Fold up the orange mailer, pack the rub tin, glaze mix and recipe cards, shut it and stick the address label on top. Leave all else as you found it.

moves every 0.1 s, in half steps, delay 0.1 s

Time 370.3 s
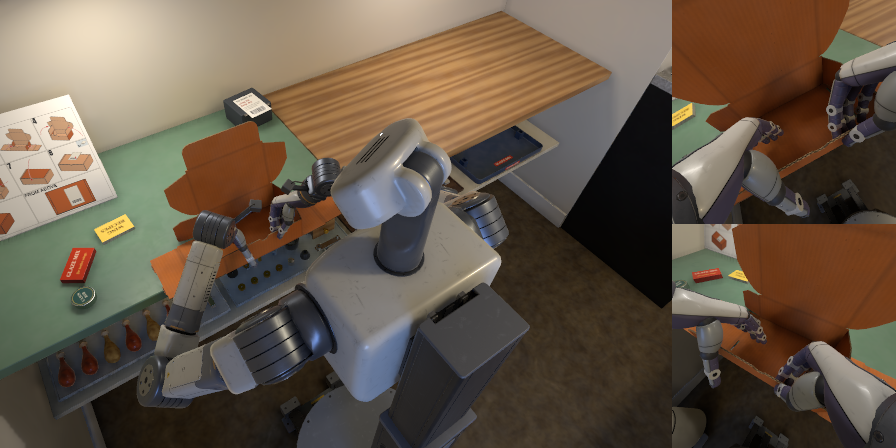C550 R469746443479586453431521570000t516542623i521554625m504554624r488553621l472553609e572733462 L448750432535594499550480416096t515512623i521394624m504394626r488393621l472397603e423740341

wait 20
Rt504537478i498476487
hold
hold
hold
hold
hold
hold
hold
hold
hold
hold
hold
hold
hold
hold
hold
hold
hold
L495504506
L492508513498500501500
L490512517498500504500
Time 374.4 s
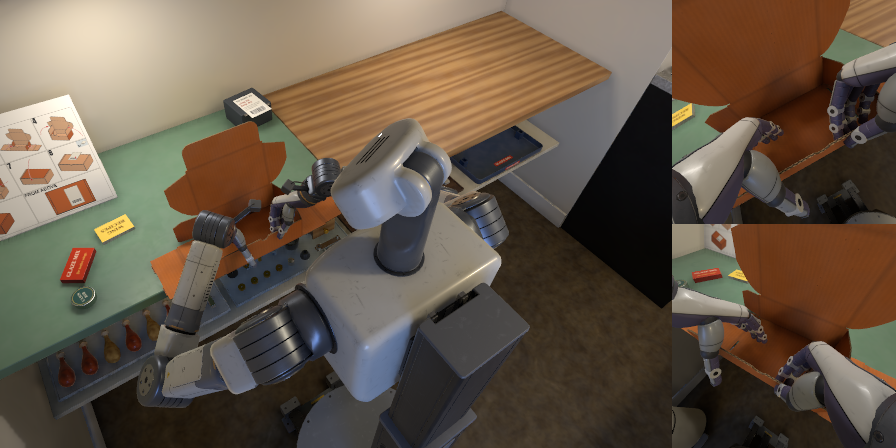C550 R469746443479586453431521570000t516542623i521554625m504554624r488552621l472553609e572733462 L447750432535594499550480416096t515512623i521394624m504394626r488393621l472397603e423740341

L488516518496498505500
Rm500493497 L489520512
L493524505
L497530499m499497500
L497534499m499496500r499499500
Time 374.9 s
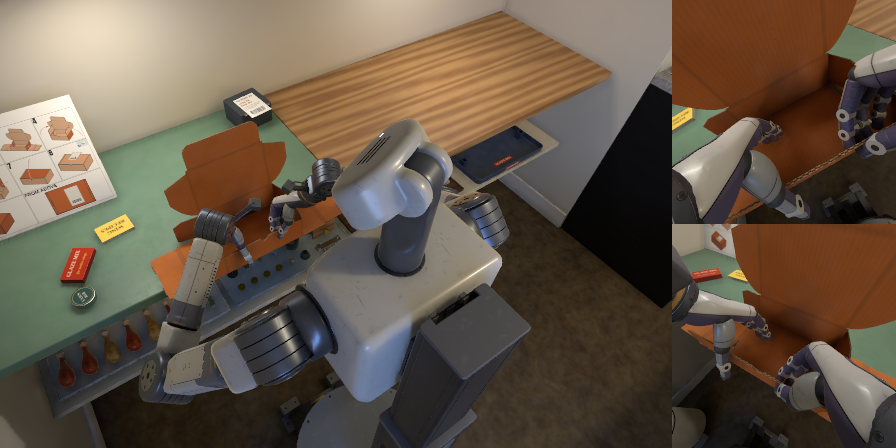C550 R470746442479586453431521570000t516542623i521554625m503554624r488553621l472553609e572733462 L445753435532595499552482416096t516514622i521394624m505397625r489394621l472397603e423740343

L496534501t499497501m498495499
Lm498494499r498498500
Lt498496501m497493499
R500506500499498498500 Lm497493499r497497500
Lt498495501m497492500
Rt505536479i498475487 Lr497496500
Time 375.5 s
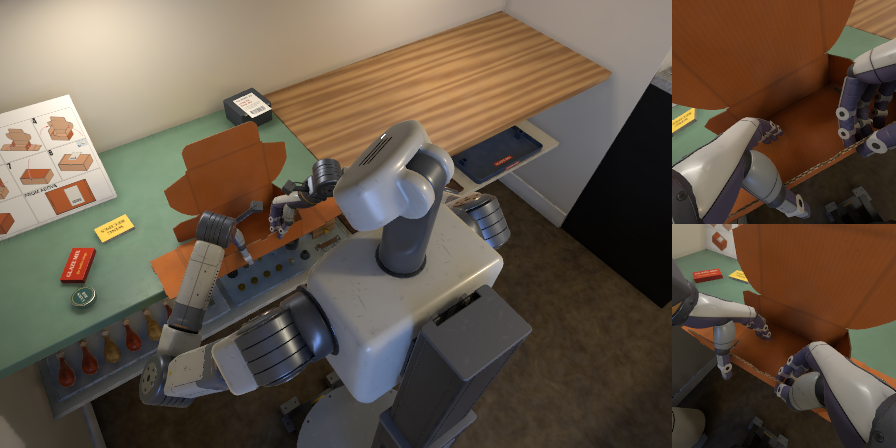C550 R470746442479586454431520569000t515542623i521555625m503555624r488553621l472553609e572733462 L445754435530595501552484416096t516512623i521394624m504396625r489395621l472397603e423740342

Lt498497500m497492500r496496500
Lt498497500
hold
Lt499498501m498491500r496495499
Lt499498501
Lm498491499r496495499
Lt499496501m498490499
hold
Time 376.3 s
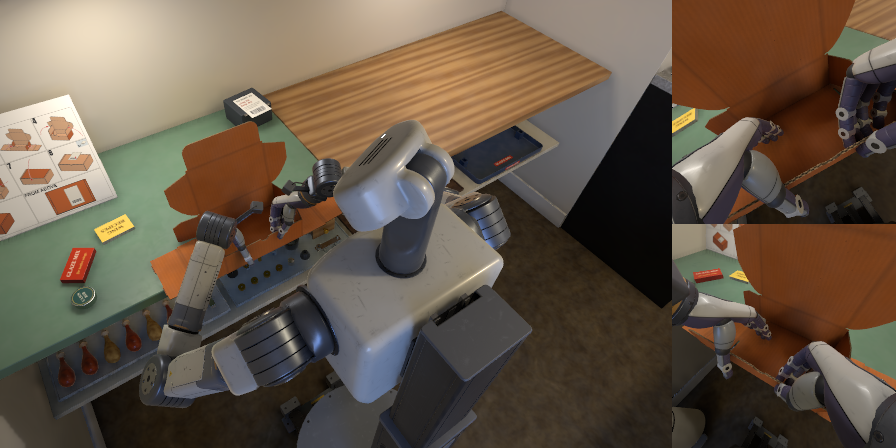C550 R470746442479586454431520569000t516542623i521555625m503555624r488553621l472553609e572733462 L445753435530596501552485416096t515510623i521394624m504395626r487392622l472397603e423740342

hold
Lt499498500m498489498
hold
Lr498498499
Lm498488498
Rt504535480i498474486m501492496 Lt499498501r498499500
hold
hold
Lt499497501r498500500
Lm498488498
hold
hold
R498506501 Lr499501500
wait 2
Lt499498500
Lm498487499r499502501
hold
Lm497487499
Lt498499500
Lm497486498
Lr500502501
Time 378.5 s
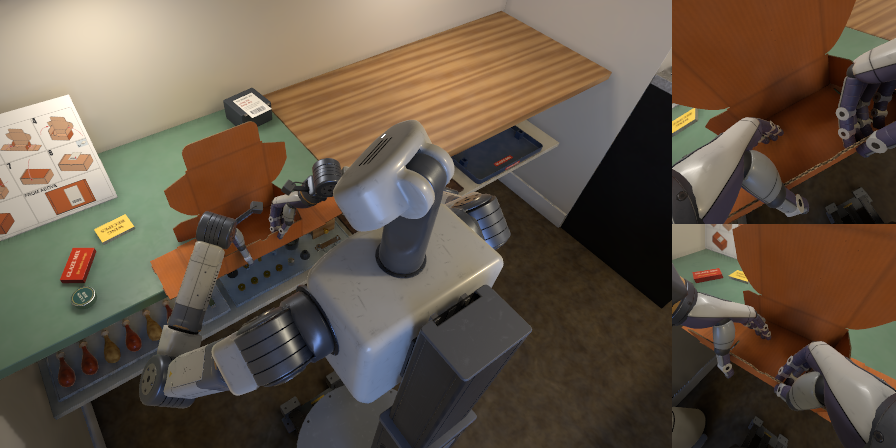C550 R470746442479586454431520570000t516542623i522555625m504555624r488553621l472553609e572733462 L445753435530596501552485416096t516509623i521394624m504395626r487393622l472397603e423740342

hold
hold
Lm497485497
hold
hold
hold
Lr500503500
Lm496485497
Lm496484497r501503500
hold
hold
Lt498498500r500498500
Lm496484497
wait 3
Rt504534480r500495497
hold
hold
Lm496483496
Rt502523489i498482492m501495498r500497499
Rt500506498i500496498m500499499r500499500
Rt500498500i499502500m500502500r500502500l500502500
Rt500497500i499504500m499504500r500504500l500504500
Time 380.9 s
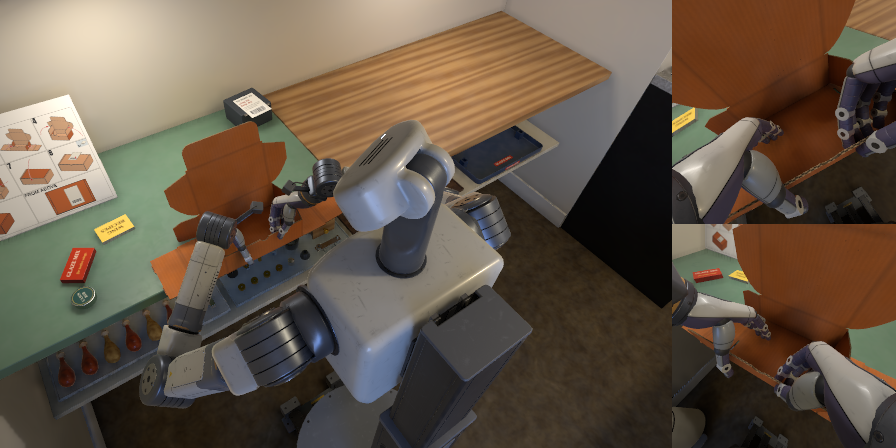C550 R470746442479586454431520570000t516542624i523555625m504555624r487553621l472553609e572733462 L445753435530595501552485416096t515508622i521394624m504394625r488393621l472397603e423740342

Rt500492500i500506500m500506500r500508500l500508500 Lm496484497
Rt500478500i500518499m500515500r499521501l500519500
Rt499469501i500527500m500527501r501525501l499525501
Rt499464501i499537500m500531502r501529501l500531498 Lr500502501
Rt500471500i499528500m500530501r501520501l500526495 Lt500499500
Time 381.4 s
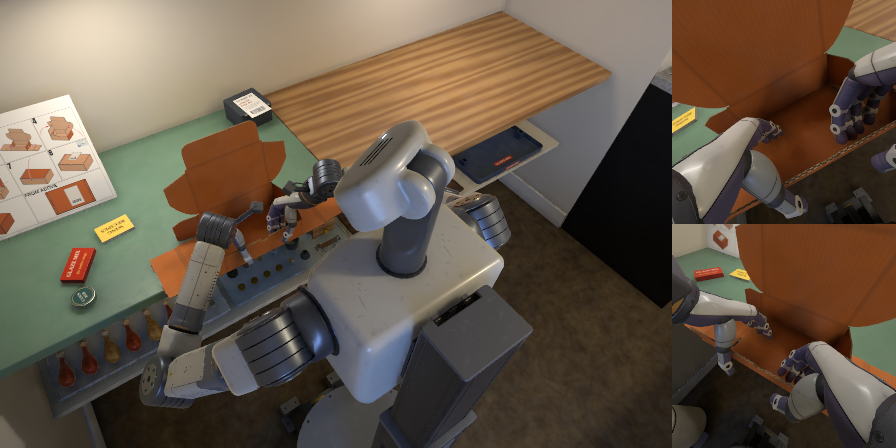C550 R470746442479586453431521569038t515521624i522574625m504573625r486574622l472573610e572733462 L445754435530595501552485416096t515508622i521394624m504391625r488392621l472397603e423740342

Rt500482499r500520499l501517494 Lm496487498r499502501
Rl500509496
Rl500506497 Lm496488498
Lr499503501
Lm496489498
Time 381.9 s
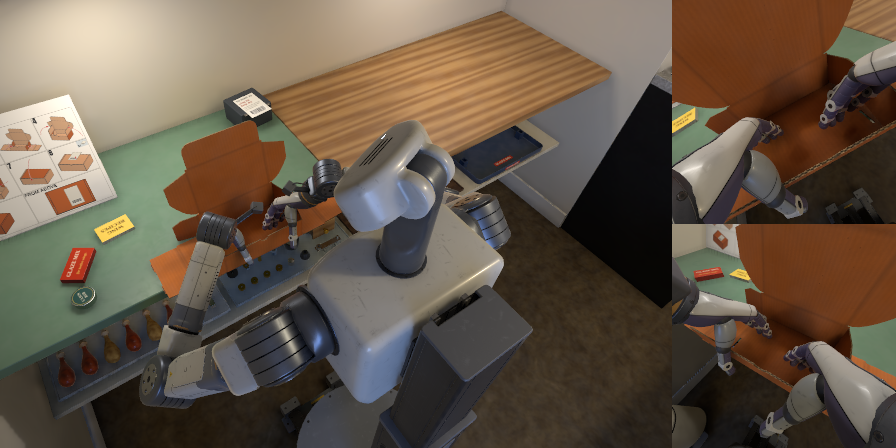C550 R470746442479586453431521569096t515492624i521602625m503602626r487602621l472600605e572733462 L445754435530596502552485416096t515508622i521394624m504391625r488392622l472397603e423740342

R496494505
R498466508
R505444521498502501500 Lm496490499
R523442545500506507500
R543454570501508512500 Lt500500501m497491499
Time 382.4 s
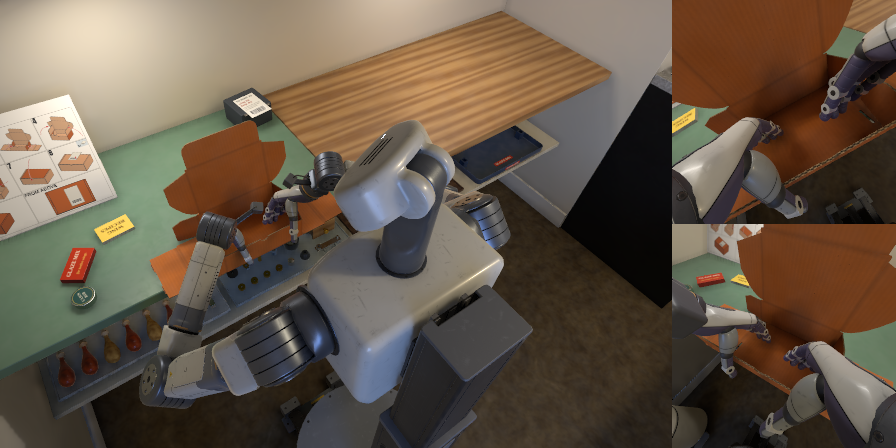C550 R471739443478586453431521570096t515491624i521602625m503602626r487603621l472601604e571731464 L445754435530596502552485416096t515508622i521394624m504392625r487393622l472397603e423740342

R555468584501510516500
R558486589502512518500
R552508590501514519500 Lm497491499
R546530592502514521500
R535554587502514521500 Lm497492499
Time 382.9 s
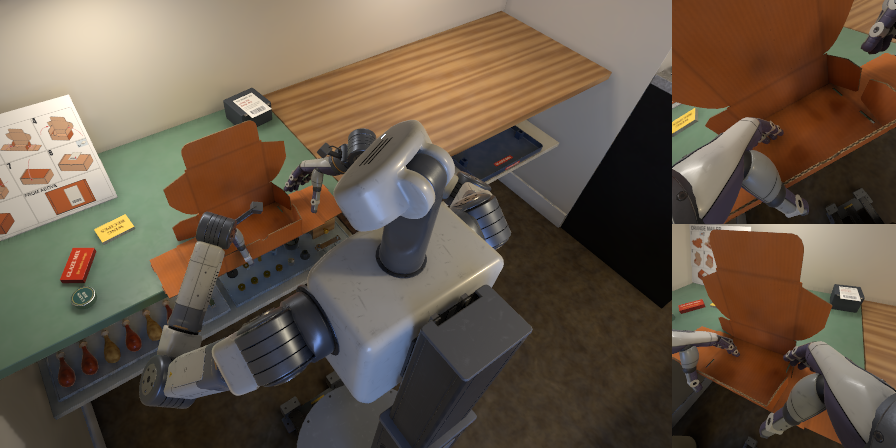C550 R485731463461582458436509577096t515491624i521602625m504602626r487603621l472601604e594727464 L445753436530596502552485416096t515510623i521394624m504392625r488393622l472397603e423740342

R521570570502514518500 Lt500498500r499503500
R489582534501508512500
R464580500501504504500
R448556480
R446528474 Lm497493500r500501501
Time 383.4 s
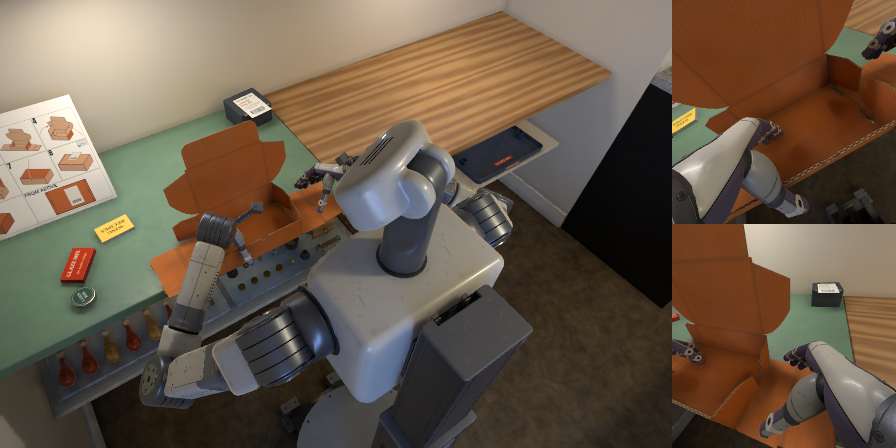C550 R487748476447577463442500582096t515491624i521602625m504602626r487603621l472601604e604733454 L445754436529596502552486416096t516509623i521394624m504392625r487394621l472397603e423740342

R446512471
R449506472
R454504476 Lr500500501
R459506479
R461508478 Lm497494499r500499500
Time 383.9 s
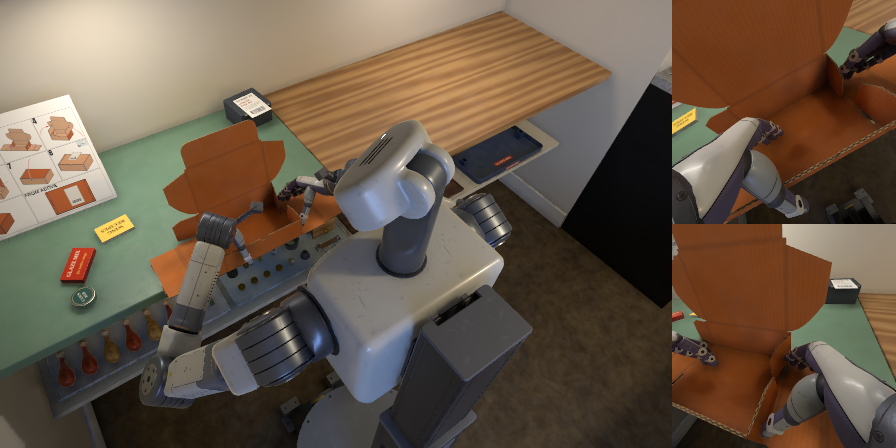C550 R475751468447577464443500582096t512491624i520602625m504602626r487603621l472601604e592740452 L445753436529596502552486416096t516509623i521394624m504393625r487395622l472397603e423740342

R459508475t507501501
R459508475t507498500i501500500 Lm497495499
R466506482 Lm496495500
R478504493t503497499 Lm496496500
Ri501501500
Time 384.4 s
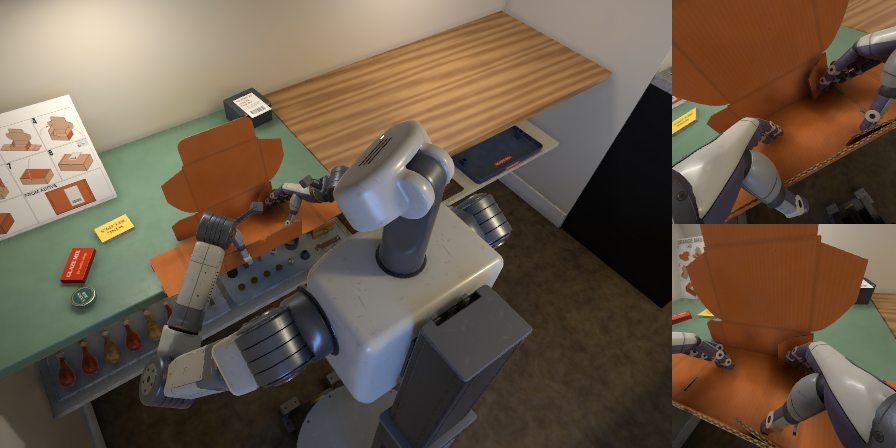C550 R466751462447577464443500582093t516494625i521602625m504602626r487603621l472601604e583743450 L445754435529596502552486416096t516509623i521394624m504392625r488394622l472397603e423740342

Rt502495499
Lm496497500r499499500
Rt501495499
Rt501494498
Rt500494498 Lm496498501
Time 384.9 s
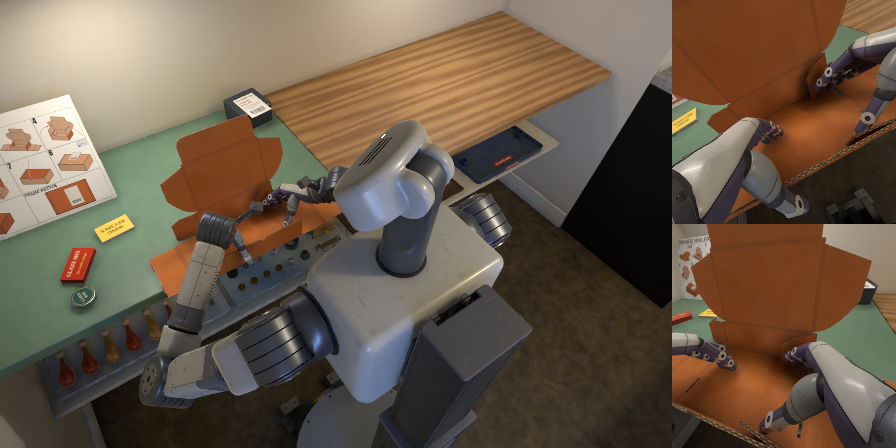C550 R465751462447577464443500582093t517494625i522602625m504602626r487603621l472601604e583744450 L445754436529596502552486416096t516509623i521394624m504392625r488394622l472397603e423740342

R503504508t500493498
R522504521t500493498i500501500e530486509
R544502536t499493497e552476513 Lt499499500m496499501r499498499
R561500550498498501500e571470515
R567498559501496504500t498496498i499501500e578464515
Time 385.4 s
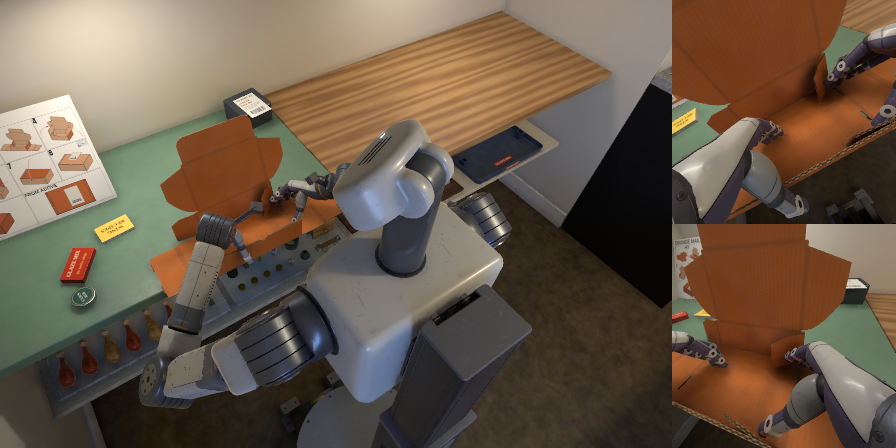C550 R472751466447577463443500582096t517490623i522602626m504602626r487603621l472601604e588741452 L445754436529596502552486416096t516509622i521394624m504392625r487394622l472397603e423740341

R566498564500490507500t499498500e579454514 Lr500499500
R561496565500486510500t499503502 Lr501501500
R551494560501488512500t500504502i500499500 Lm496499501
R539498546501492509500i500499500
R518500526501496504500
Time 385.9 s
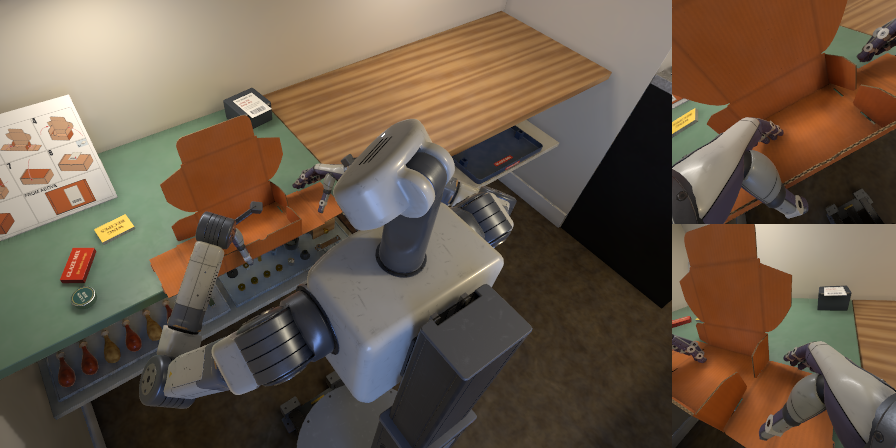C550 R488749481444573459436494576096t515490624i521602625m504602626r487603621l472601604e607730455 L445754436530596502552486416096t515508622i521394624m504393625r488393621l472397603e423740341

Lm497499501
Rt500501500
hold
Lr500500501
Lt500499500m497500501
R493506505 Lm497500502
hold
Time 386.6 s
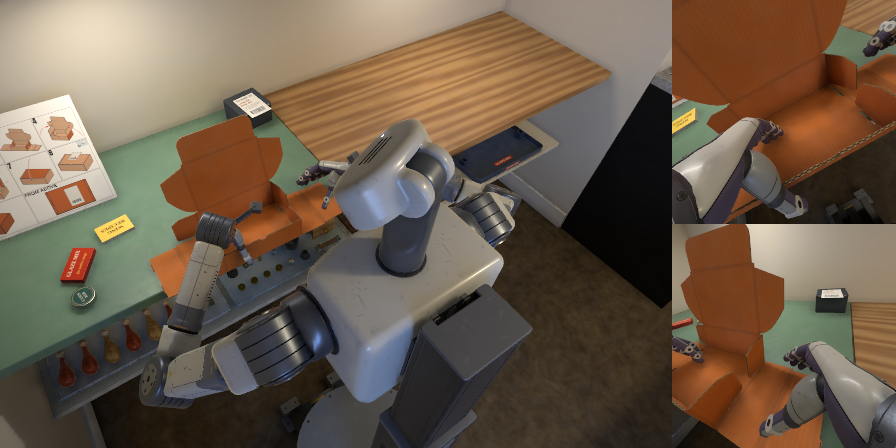C550 R490749482444572459435493576096t515492624i521602625m504602626r487603621l472601604e609728455 L445754436530596502552486416096t515508622i521394624m504393625r488393622l472397603e423740342

hold
hold
Lr499499500
hold
hold
hold
Lm496500501
Lr499499499
hold
Lm497501501
Lr499499500
Lm497501502
hold
hold
hold
hold
Lr500499500
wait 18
Lm497502501
hold
hold
Lm497502502
hold
hold
Lt500500501
hold
hold
hold
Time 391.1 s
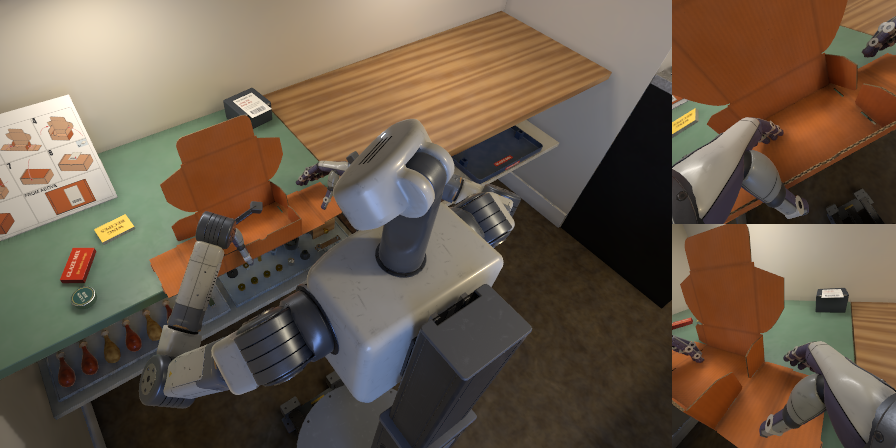C550 R490749482444572459435493576096t515492624i521602625m504602626r487603621l472601604e609728455 L445754436529596502552486416096t516510622i521394624m504393625r487393622l472397603e423740342

hold
Lr500500499
Lt500498500
hold
Lr500500501
Lr500500501
hold
hold
hold
Lm496502502
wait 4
Lt499499500
hold
hold
Lm496501501
hold
Lr500501500
hold
Lm496501502
hold
hold
R490506524500488507500
R484506545501478516500
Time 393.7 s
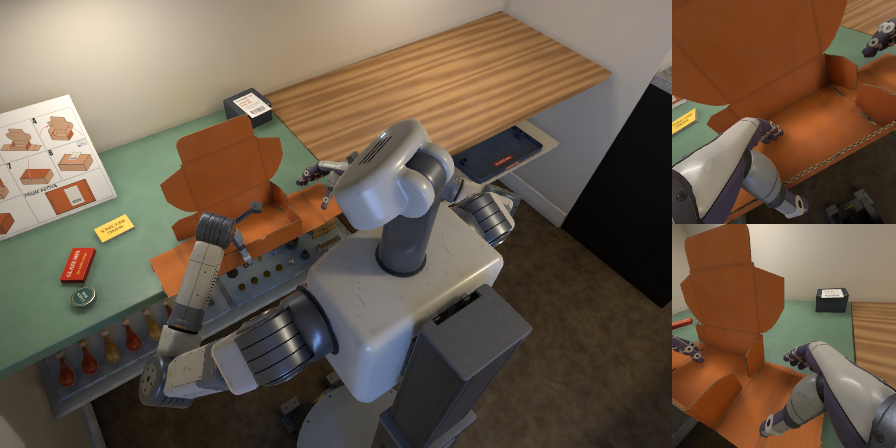C550 R490749483444572458434492575096t515492624i521602625m504602626r487603621l472601604e609728455 L445754436530596502552486416096t516508622i521394624m504394625r487393621l472397603e423740342

R478504556502476521500
R472506551505476521500
R453512527505478521500 Lr500499500
R438518501504482517500
R439516486501488509500
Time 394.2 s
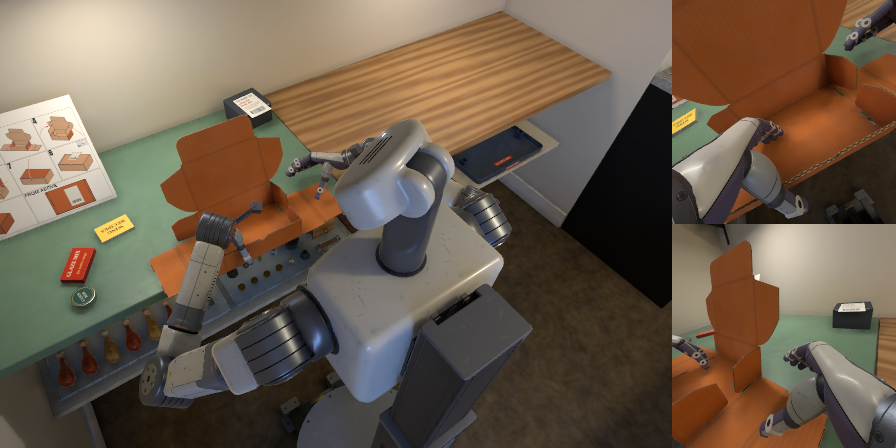C550 R482750492442562448423477559096t515492624i521602625m504602626r487603621l472601604e597733457 L445754436529596502552486416096t515508622i521394624m504394625r487393622l472397603e423740341

R451514478
R460510477
R464508476500500500500
R467508476
R474512479 Lm497501501
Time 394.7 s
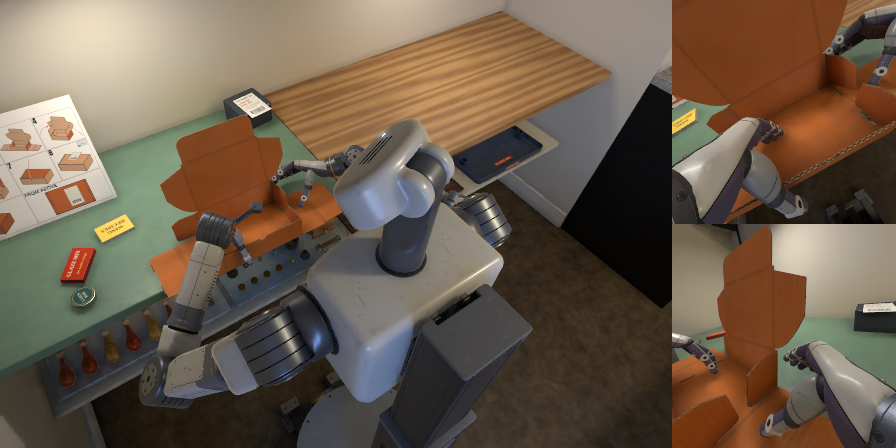C550 R471752485442561446421474556096t515492624i521602625m504602626r487603621l472601604e587737456 L445754436529596502552486416096t515508622i521394624m504394625r487393621l472397603e423740341

R484520487
R493524493500498500500
R493520497500490500500 Lm497501502r500501500
R489516495501478502500t496499500
R486512490502472503500t494498499
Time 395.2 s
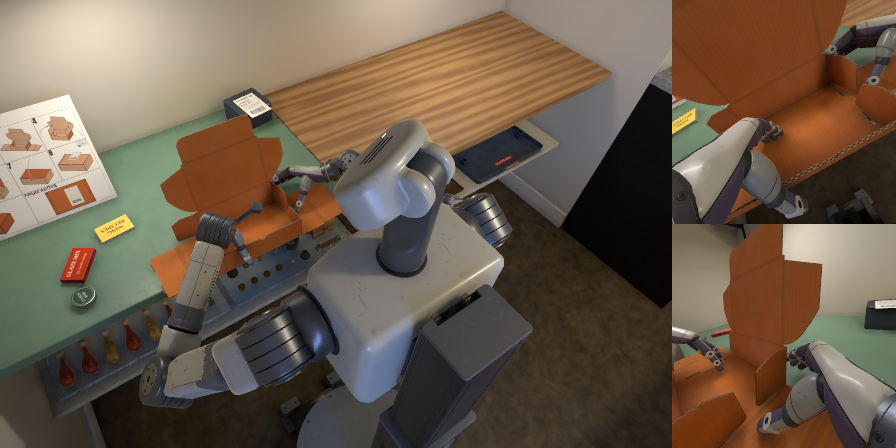C550 R468754482445561443418474552094t520493624i521602625m504602626r487603621l472601604e584738455 L445754436529596502552486416096t515508622i521394624m504393625r488393621l472397603e423740342

R486510490503470505500t492498499
R488510489503470505500t491498499
R488510489503470505500t490497498
R490510490502470506500t489497498
R492510491502474506500t488497498i501500500
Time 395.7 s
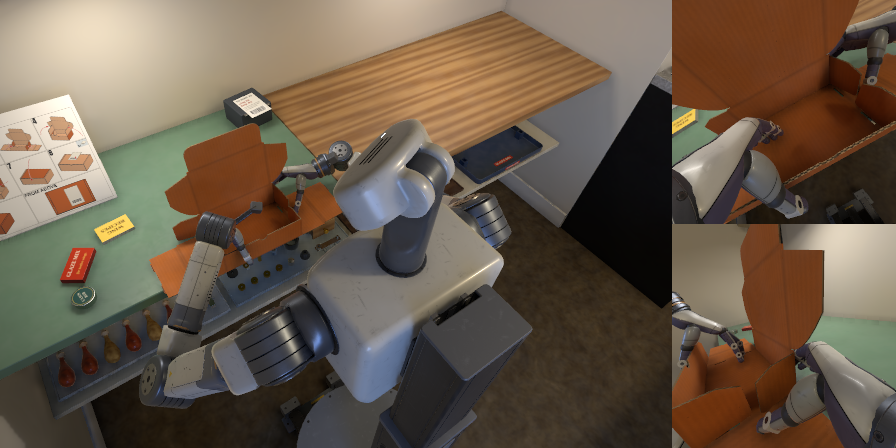C550 R466754478460560431409471528095t520493624i520602625m504602626r487603621l472601604e573737458 L445754436529596502552486416096t515508622i521394624m504393625r488393621l472397603e423740342

R494512495502484503500t487497498
R497512499 Lt500499500
R498512501501496502500t486498497
R498510501t485500498i503497501
R498498504t485502499
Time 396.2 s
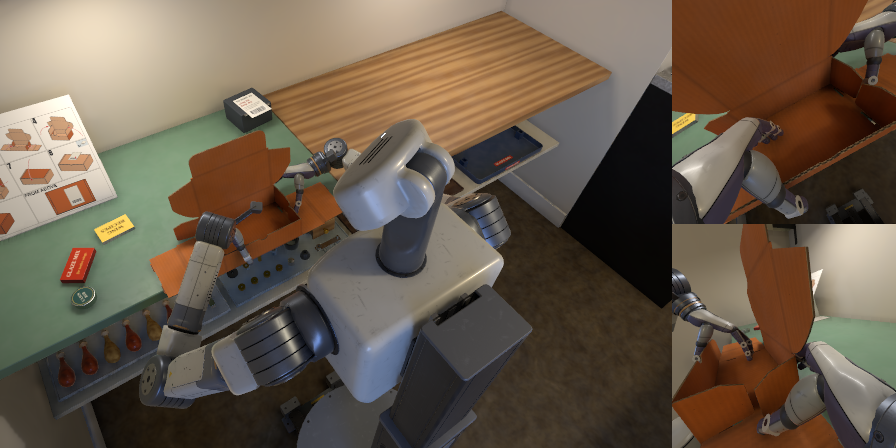C550 R466754477465559428407469520096t520493624i519605624m504602626r487603621l472601604e568735460 L445754436529596502552486416096t516508622i521394624m504393625r488393621l472397603e423740342

R501486512503500501500t488503500i503496502e511492509
R509486528502512499500t490504500i503495502e528494510
R520492544501526497500t493504500i502494502e546498503
R537496550498534494500t504498501i500499501
R551498550498534489500t507495500i499502499
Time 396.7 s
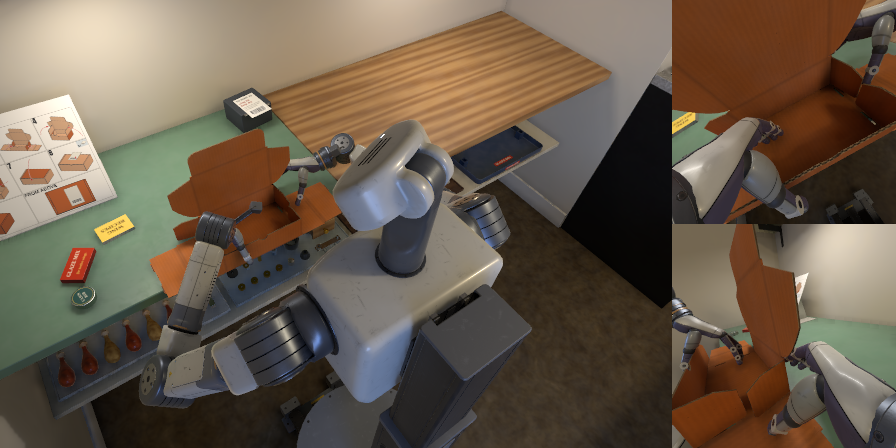C550 R469750484458561433409471531089t505497624i523599626m504602626r487603621l472601604e574734461 L445754436530596502552486416096t516508622i521394624m504394625r488394621l472397603e423740342

R560498549498534489500t509495500
R562496548498536489500i499503499
R564496541495536486500
R562496528493534486500
R561496497485530489500
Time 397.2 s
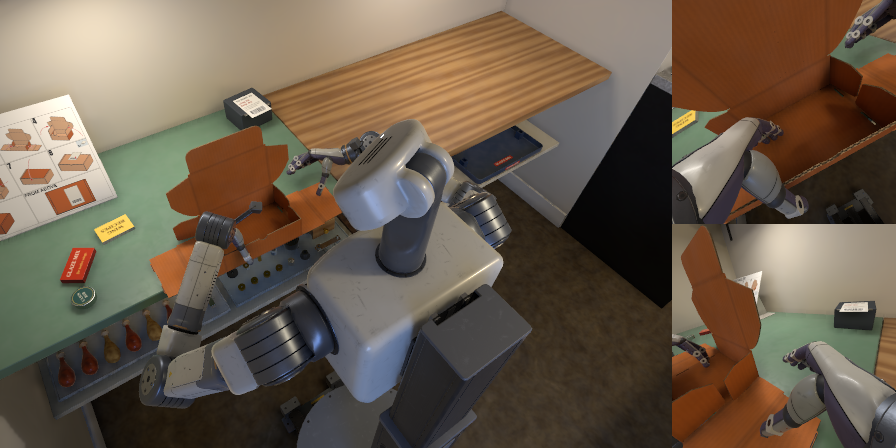C550 R486749495445565447422482560095t515492624i521600626m504602626r487603621l472601604e595731460 L445754436530596502552486416096t516508622i521394624m504394625r488394621l472397603e423740342

R555496467478526493500e591464481
R547496451477522494500e586460480 Lt499500500
R538496452477518494500e569464480
R521498471485510496500
hold
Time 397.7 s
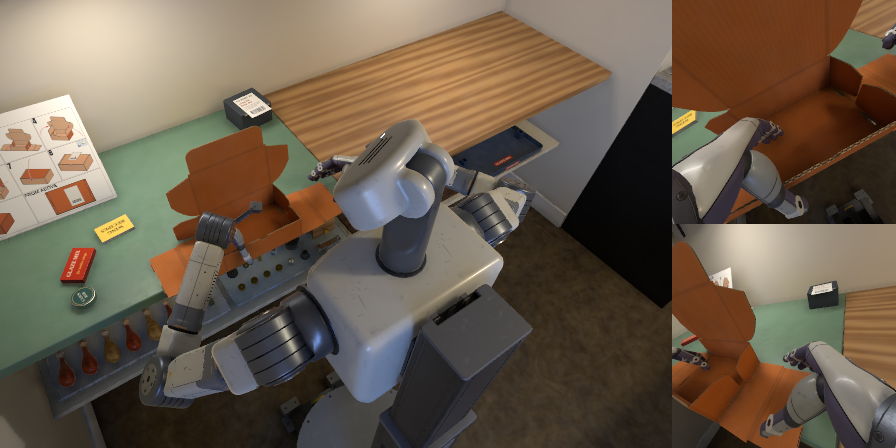C550 R499747486438559449436499577095t515492624i521601626m504602626r487603621l472601604e617722455 L445754436530595502552486416096t516508622i521394624m504394625r488394621l472397603e423740342

R497504502497500499500 Lm496501502
hold
hold
R496504505500500500500
hold
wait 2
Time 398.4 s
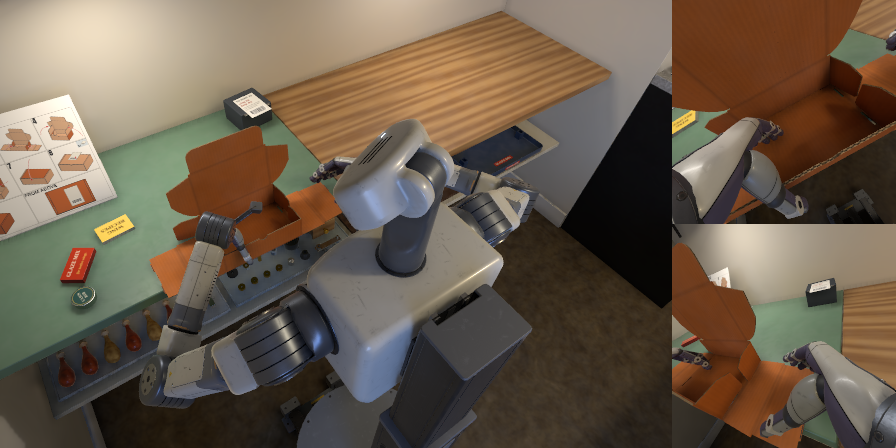C550 R499747485437559449437500577095t515492624i521601626m504602626r487603621l472601604e618721454 L445754436530596502552486416096t516508622i521394624m504393625r488393621l472397603e423740341

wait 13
Lm497500501
hold
hold
hold
hold
hold
hold
hold
Lr500499501
hold
hold
Lr499500500
hold
hold
hold
hold
hold
Lm496501501
Lm496501501
Lm496501501r499500499
Lm496502502
hold
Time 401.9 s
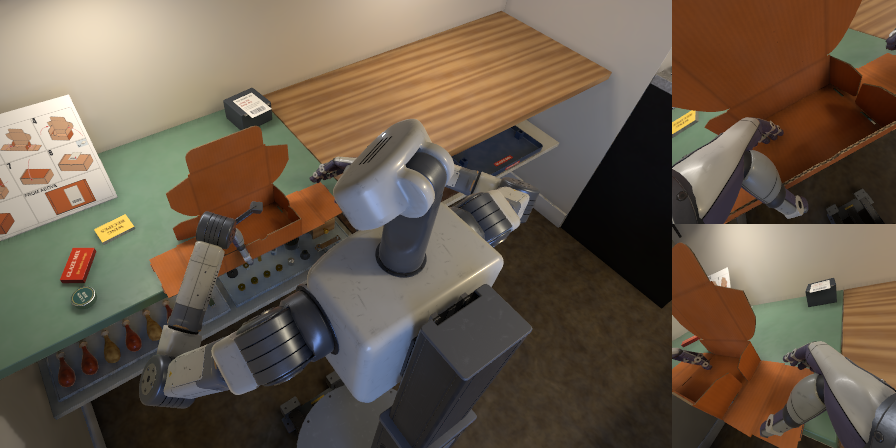C550 R499747485437559449437500577095t515492624i521601626m504602626r487603621l472601604e618721454 L445754436529596502552486416096t516508622i521394624m504393625r488393621l472397603e423740342

Lr499500500
Lr500500501
hold
Lr501500500
Lr501500500
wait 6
Lt500500501
R501502502498500501500t500509500i500497499m500494499r500492500l500495503 Lm497501501
R524500493491498508500t500513500i500492499m500489499r500487500l500490504 Lt500499500
R550498485484496516500t500512500i500490499m500489500r500487500l500491504
R564498480481498522500t500512500i500489500m500488500r500488500l500493503
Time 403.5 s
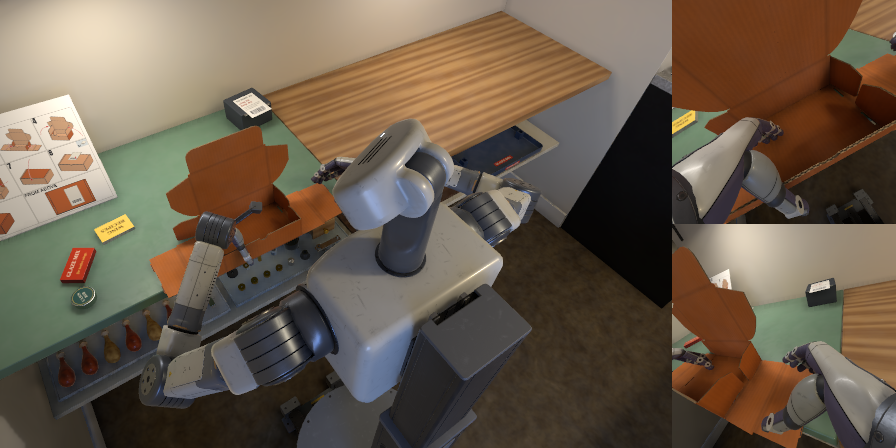C550 R501746484436556447436500577082t515500624i521596626m504596625r487595621l472596606e621721453 L444754436530595502552486416096t516510622i521394624m504394625r488393622l472397603e423740341

R564500476479502526500t500507500i500494500m500490500r500494500l500492502
R556506476482510527500t500505500i500494500m500495500r500496500l500493501
R546510478485516525500t500501500i500499500m501500500r500498500
R535512481486522522500t501512499i500494500m500498500 Lm497501502r499500500
R531512481486526522500t500501500i500498500m500499500
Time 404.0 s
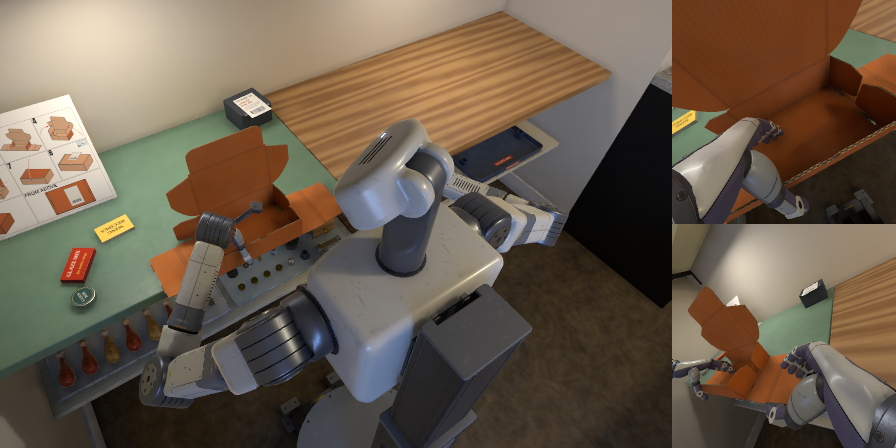C550 R517745477423532444441498581059t515511624i521585625m504584625r487584621l472585609e633724435 L445754436530596502552486416096t516509622i521394624m504394625r488393621l472397603e423740341

R526514482487526521500t501513499i500492500m500495500
R525516483488526518500t500495500i500501500m500499500 Lr499501500
R521516485488526518500i500501500
R519526485490526517500i500503500
R511552488493520512500
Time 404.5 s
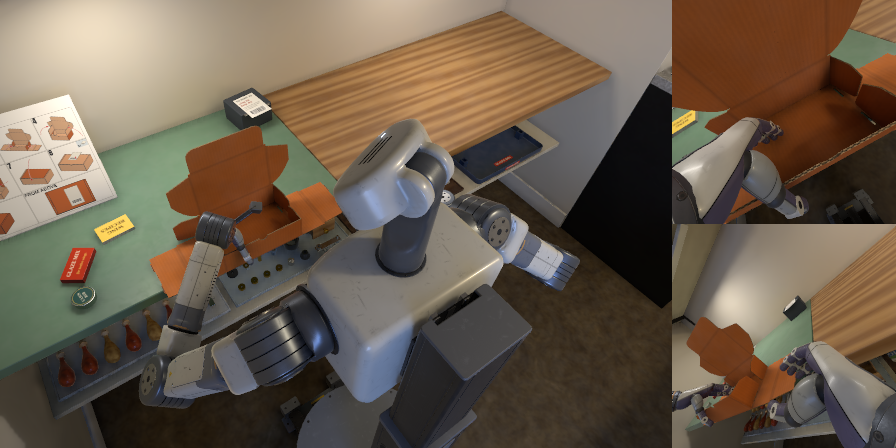C550 R525747473408511463463499593052t515515624i521581625m504582625r487583621l472585609e635735410 L445754436530596502552486416096t516509622i521394624m504394625r487393621l472397603e423740341

R500578493496510508500e453548442 Lr500500501
R487590495
R477584494 Lm496501502
R456552489499500498500
R441520485 Lt499499500
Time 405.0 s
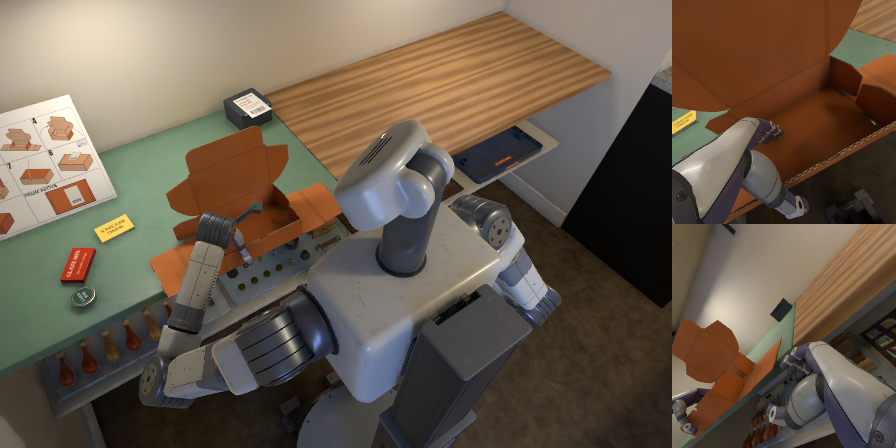C550 R525765470404503472472500596055t515512624i521582625m504582625r487583621l472585609e622747395 L445754436529596502552486416096t516509622i521394624m504394625r487393622l472397603e423740342

R438506484
R445498487
R467476494
R488452501502498499500e530482526
R495438503510494500500e534478532 Lr500500499
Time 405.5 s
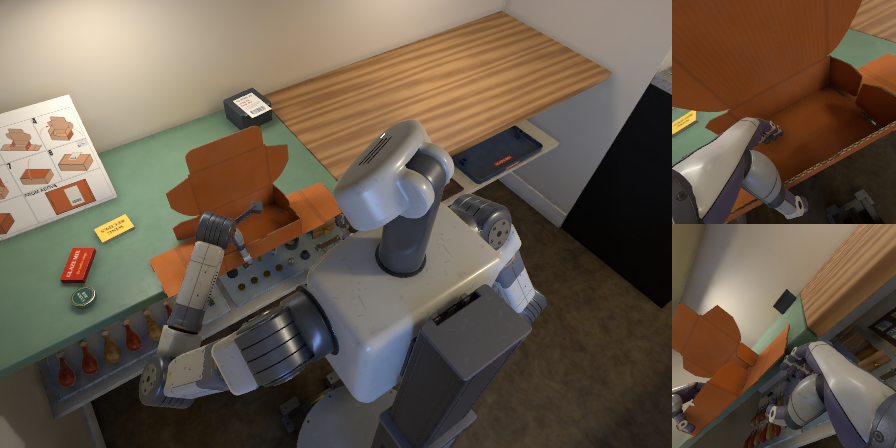C550 R512765465404503472472500596055t515512624i521582625m504582625r487583621l472585609e617750396 L445753436529596502552486416096t516508622i521394624m504394626r487393622l472397603e423740342

R491432504518490502500
R483440507527486504500 Lm496501501
R478454510531482503500
R477470516532482505500
R474478518532482505500i501501500
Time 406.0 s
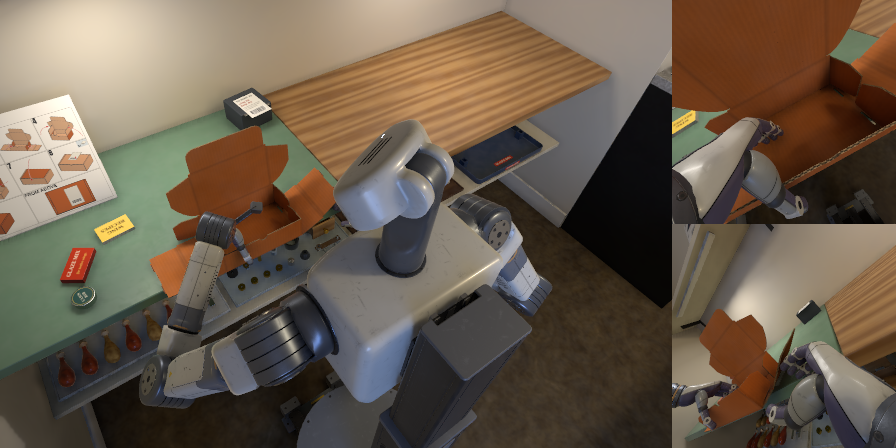C550 R510749466407508463462482591055t515512624i520581625m504582625r487583621l472585609e621748405 L445754436529596502552486416096t515508622i521394624m504393625r487393621l472397603e423740342

R472482519532482505500
R469482519531480503500i501502500
R469482519531482503500
R471484517531482503500
R469486514531482503500
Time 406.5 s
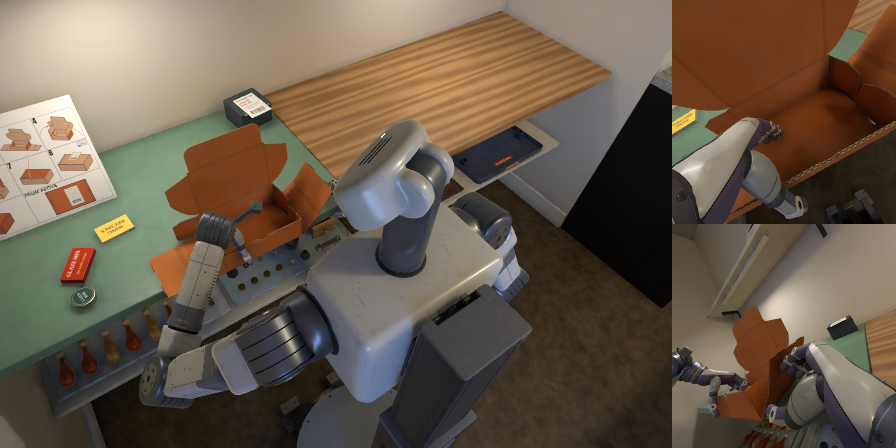C550 R504744469414517451449455573055t515512624i521582625m504582625r487583621l472585609e611752416 L445754436529596502552486416096t515508622i521394624m504394625r487393621l472397603e423740342

R467486513532482505500i500502500 Lm497501502r500500501
R468488510532482505500
R467490508531482503500e466494550 Lr501499501
R465490509531482503500i500502500
R465488509531482503500
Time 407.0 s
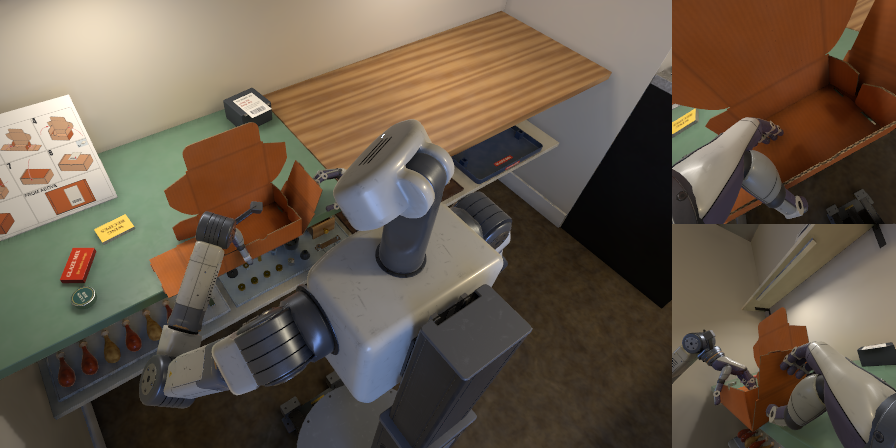C550 R497740471422529444441434547056t515512624i521582625m504582625r487583621l472585609e600752428 L445754436529596502552486416096t515508622i521394624m504393625r487393622l472397603e423740342

R466490506531482503500 Lr500499499
R466490506531482503500
R466492504531482503500
R465494502531482503500
R466498499531482503500 Lr500501500
